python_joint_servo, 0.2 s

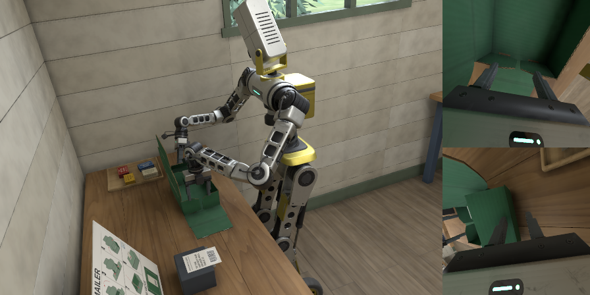R joints 21 35 -24 97 61 -74 23, 478 -176 87, 27 50 -82, 9 -86 -50, 39. L joints 42 27 -52 96 48 -101 -35, 444 135 88, 4 -1 -100, -99 -10 -4, 74. Torso joints 464. Base. Camera 585 1304 892, -19 -87 -45, -96 27 -10
right.servo_j([0.373, 0.606, -0.420, 1.697, 1.069, -1.300, 0.401])
right.gripper.move(0.039)
left.servo_j([0.740, 0.474, -0.905, 1.677, 0.837, -1.762, -0.606])
left.gripper.move(0.074)
torso.move(0.464)
base.move(0.000, 0.000, 0.000)

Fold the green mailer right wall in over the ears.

right.servo_j([0.340, 0.566, -0.413, 1.730, 1.060, -1.246, 0.434])
left.servo_j([0.721, 0.473, -0.922, 1.661, 0.824, -1.740, -0.611])
left.gripper.move(0.076)
torso.move(0.463)
